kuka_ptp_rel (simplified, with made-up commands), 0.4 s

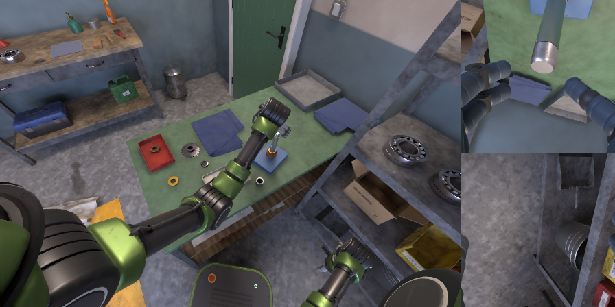R joints 41 -20 105 0 -100 0, 288 -399 722, 32 -27 -91, 68 -60 42, 126, tips 0 -75 146, 12 74 147, -12 74 147. L joints -30 35 86 -27 -85 -93, 691 -108 1049, 34 -46 -82, 65 74 -14, 49, tips 0 33 145, 12 -32 147, -12 -32 146. Torso joints 646. Base. Camera 106 9 1642, 58 9 -81, 15 -99 0

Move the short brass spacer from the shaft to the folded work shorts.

L: PTP_REL {A1 0.00, A2 -3.37, A3 -7.10, A4 -1.01, A5 9.31, A6 4.89}
L: GRIP(48.7)
